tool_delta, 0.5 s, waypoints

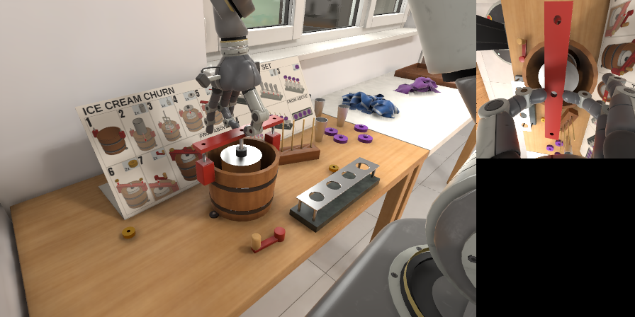R 6 290 600, 8 99 -9, -63 12 77, 26, tips 0 -27 158, 30 95 176, 0 22 159, -30 95 176. Camera 503, 0 52 85, 100 1 0

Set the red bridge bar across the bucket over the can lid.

R500502513500500500485t500518490i500500500m500475485r500500500
